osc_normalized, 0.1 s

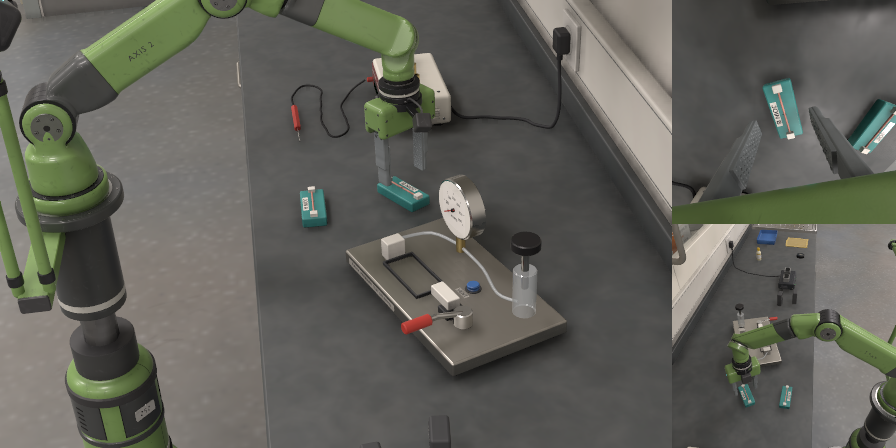R 535 1 50, 0 0 -100, -85 -52 0, 64. Camera 328 -1527 941, 5 84 -54, 99 -10 -7

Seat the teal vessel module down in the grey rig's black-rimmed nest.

[0.000, 0.000, -0.026, 0.000, 0.000, 0.000, -0.22]
